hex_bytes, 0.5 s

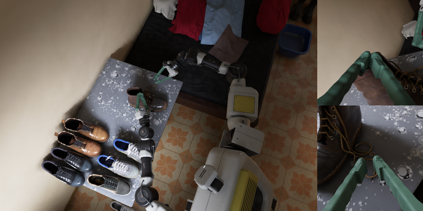R -67 1445 779, -73 62 -29, -44 -10 89, 13. L -167 1349 624, -18 -4 98, 69 71 15, 0. Camera 1540, -3 93 38, 100 4 0

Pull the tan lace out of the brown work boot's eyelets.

90469E7FF89E9D440CDEE7FF7FF7FF800800800FF1
